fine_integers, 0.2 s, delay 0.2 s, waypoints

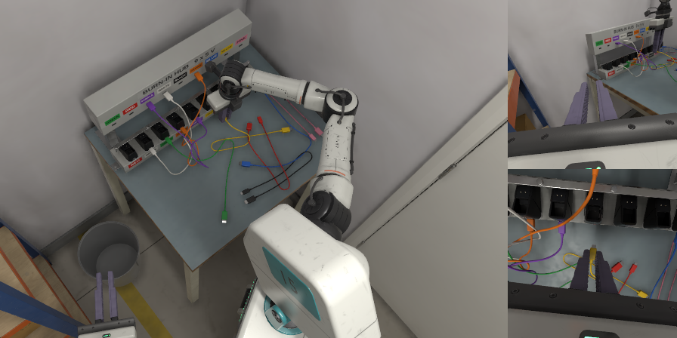R 409 -564 867, 6 -4 -100, -54 -84 0, 12. L 496 43 966, 51 -84 -17, -86 -51 -3, 16. Base. Camera 185 185 2254, 5 -40 -91, -93 -35 10
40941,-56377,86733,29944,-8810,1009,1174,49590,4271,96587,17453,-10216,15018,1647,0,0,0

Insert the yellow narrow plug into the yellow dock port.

43498,-57294,85189,30218,-7896,1018,0,49576,4314,96582,17399,-10365,14996,1647,26,-22,8
